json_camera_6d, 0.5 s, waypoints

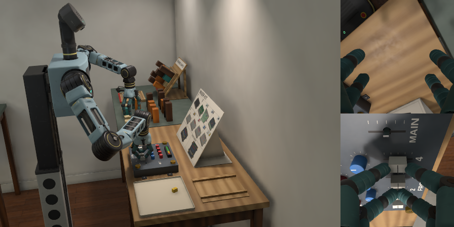R -135 192 1934, -4 78 62, -98 8 -17, 17, tips 19 -16 131, 19 17 131, -19 7 127, -19 -6 127. L -218 -20 2278, 5 94 34, 44 -32 84, 80, tips 19 48 131, 19 -48 131, -19 -47 131, -19 47 131. Base. Camera 902, -4 -94 -34
{"right": {"position": [-0.135, 0.192, 1.934], "rotation": [0.188, 0.618, -0.764, -0.981, 0.083, -0.174], "gripper": 0.017, "thumb": [0.019, -0.016, 0.131], "index": [0.019, 0.017, 0.131], "middle": [-0.019, 0.007, 0.127], "ring": [-0.019, -0.006, 0.127]}, "left": {"position": [-0.218, -0.020, 2.278], "rotation": [-0.898, -0.108, 0.427, 0.438, -0.323, 0.839], "gripper": 0.080, "thumb": [0.019, 0.048, 0.131], "index": [0.019, -0.048, 0.131], "middle": [-0.019, -0.047, 0.131], "ring": [-0.019, 0.047, 0.131]}, "base": [0.000, 0.000, 0.000]}

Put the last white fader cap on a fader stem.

{"right": {"position": [-0.135, 0.192, 1.934], "rotation": [0.188, 0.618, -0.764, -0.981, 0.083, -0.174], "gripper": 0.031, "thumb": [0.019, -0.023, 0.131], "index": [0.019, 0.025, 0.130], "middle": [-0.019, 0.017, 0.129], "ring": [-0.019, -0.016, 0.129]}, "left": {"position": [-0.218, -0.020, 2.278], "rotation": [-0.892, -0.103, 0.440, 0.448, -0.326, 0.832], "gripper": 0.080, "thumb": [0.019, 0.048, 0.131], "index": [0.019, -0.048, 0.131], "middle": [-0.019, -0.048, 0.131], "ring": [-0.019, 0.048, 0.131]}, "base": [0.000, 0.000, 0.000]}
